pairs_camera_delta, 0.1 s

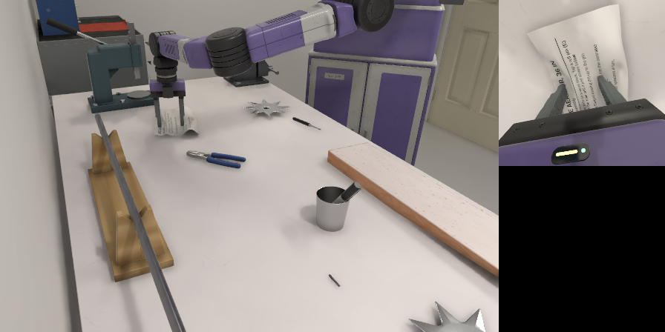R -266 -149 1401, -1 88 47, 98 -7 16, 64. Camera 541, 1 -88 -47

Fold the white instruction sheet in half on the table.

position x=+6 y=+3 z=+3 rotation rx=+0.0 ry=+0.3 rz=-0.5
